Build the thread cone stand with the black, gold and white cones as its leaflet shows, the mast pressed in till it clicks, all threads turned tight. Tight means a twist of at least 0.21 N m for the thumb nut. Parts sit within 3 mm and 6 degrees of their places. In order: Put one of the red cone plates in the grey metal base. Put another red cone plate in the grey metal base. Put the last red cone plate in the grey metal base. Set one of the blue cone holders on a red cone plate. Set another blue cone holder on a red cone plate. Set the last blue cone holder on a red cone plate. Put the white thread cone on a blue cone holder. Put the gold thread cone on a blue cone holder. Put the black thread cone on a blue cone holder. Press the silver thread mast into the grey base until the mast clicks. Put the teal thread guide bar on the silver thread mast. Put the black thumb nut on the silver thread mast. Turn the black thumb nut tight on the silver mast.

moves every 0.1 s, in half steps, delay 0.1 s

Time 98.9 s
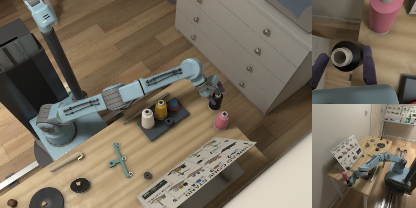C562 R559787409557573461444500417068e454763403

R500500500498500501460
R500500500500500500460
R500502500500500500490
R500502500500500500490
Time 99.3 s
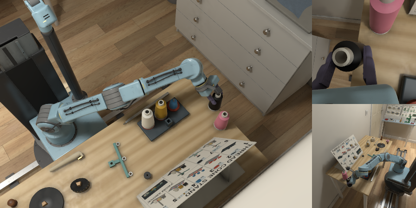C562 R559787409557573461444500417048e454763403

R500490500500500500490
R498470501500502500500
R488442500500506500500
R476420499500510500500
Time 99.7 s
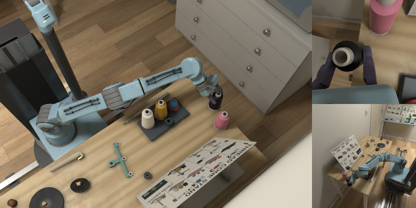C562 R559785409556573461443500418048e454763405

R457410499500514500500
R439414501500516500500
R425422498500516500500e446432482
R415432497500514500500e435422468
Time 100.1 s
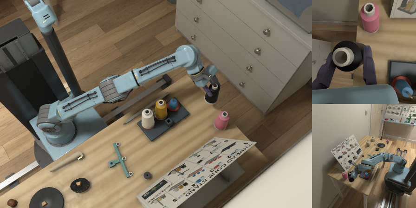C562 R550767409552573456436500423048e450758410

R409444498500514500500
R402454498500516500500
R399464498502516499500
R400474499502514499500
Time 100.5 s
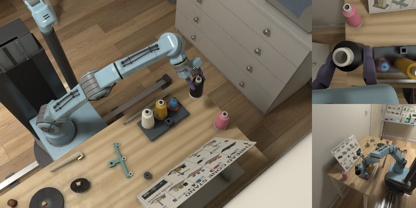C562 R530754408547572450428499431048e434740404

R412486499501512502500
R433496500501510502500
R460502500
R482500502500502500500
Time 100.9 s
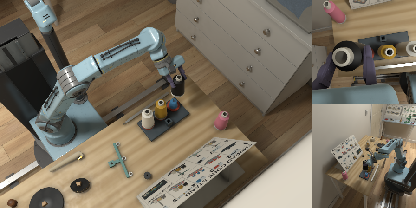C562 R512750408543573446422500438048e417729401

hold
R502500499
hold
hold
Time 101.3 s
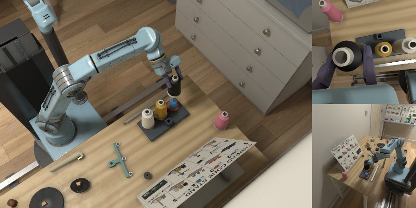C562 R509750408542573446421500438048e415728401

R502522499
R502546499
R502560499e503504482
R499564503
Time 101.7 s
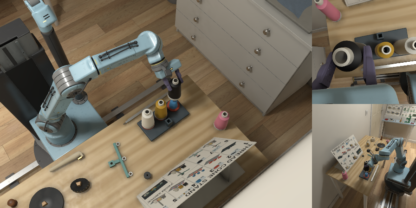C562 R510757408542573446421500439048e415728400

R500568500
R501568502
R500562500
R500552500
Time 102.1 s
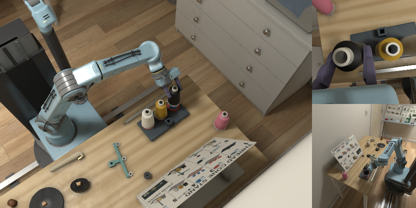C562 R510772408542573446421500438048e416729397

R500534500
R500524500
R498518501
R500516500500500500510
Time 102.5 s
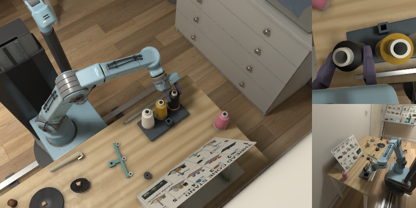C562 R510780408542573446421500438048e418730396

R500510500
hold
hold
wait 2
R497480499
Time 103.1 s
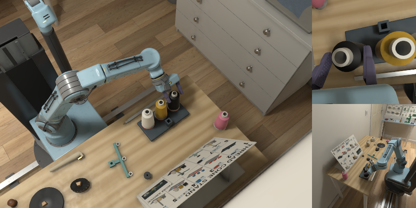C562 R510781408542573446421500438058e418730396

R495458496
R492436495506506498500
R486424492513514499500e483490499
R461428487527528497500
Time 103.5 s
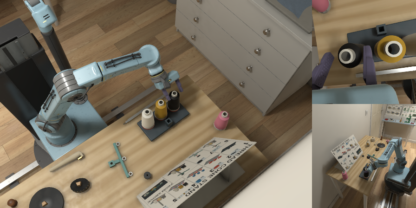C562 R509773407541574446420501440058e415729397

R437448479537540495500
R420464478543546494500
R412482477544546495466
R409500480544546495500
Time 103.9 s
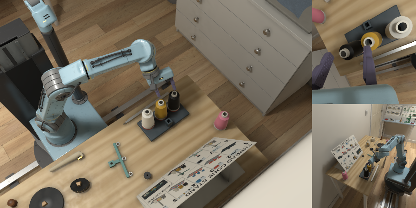C562 R496761403531585457407517466058e405724395

R407512481544548495500
R412522485543546494500
R417532489543544494500
R424544492543544497500
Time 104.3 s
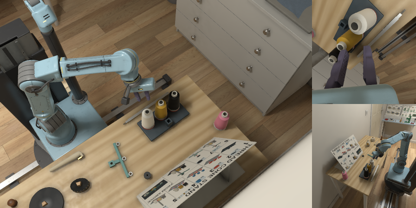C562 R477763399523595479403525507024e384718400

R432558493544546495500
R448572500546546494500
R468580506546546494500
R495582508543544497500
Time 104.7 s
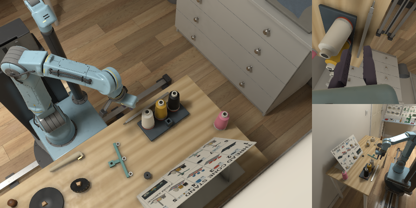C562 R462775397524597503414520547024e370717413

R515578512540542496500
R523562514533534496500
R522542512524524497500
R514522508512514497500
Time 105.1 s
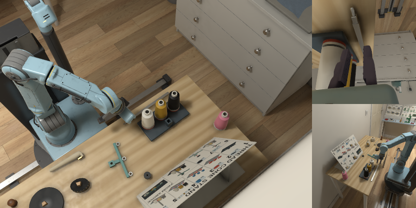C562 R463792400531592523433504574024e374717408

hold
R500500500500500500500
hold
R500498500
